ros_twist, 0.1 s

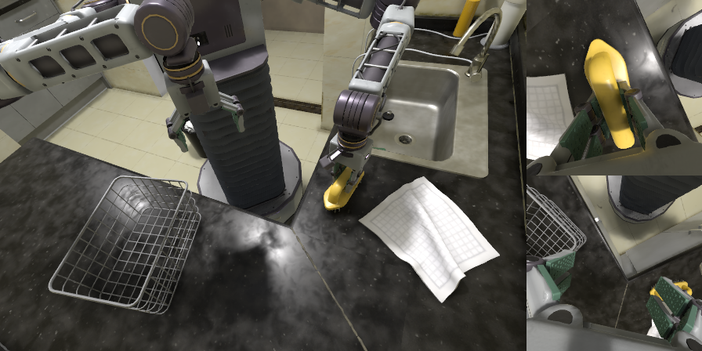R 499 -93 1026, 0 0 -100, 0 100 0, 112. L 596 193 810, 0 0 -100, -87 -50 -1, 24. Camera 950 -80 1408, -61 10 -78, 34 93 -14

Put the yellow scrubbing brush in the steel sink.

right_twist: {linear: {x: 0.000, y: 0.000, z: 0.000}, angular: {x: 0.00, y: 0.00, z: 0.00}}
right_gripper: {position: 0.112}
left_twist: {linear: {x: -0.006, y: 0.018, z: 0.069}, angular: {x: 0.00, y: 0.01, z: 0.22}}
left_gripper: {position: 0.000}
